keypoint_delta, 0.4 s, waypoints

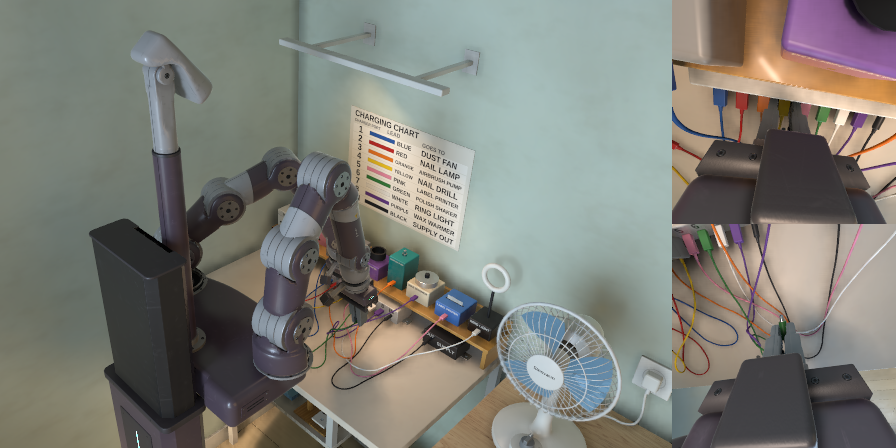R 103 1030 1271, 13 98 17, 73 2 -69, 9. L 82 1119 1503, 18 97 19, 72 0 -69, 19. Base. Camera 1154, 2 51 86, 100 -4 0

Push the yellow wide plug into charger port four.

R500500500506500494494500505 L490448490504500500495500503 B500500500
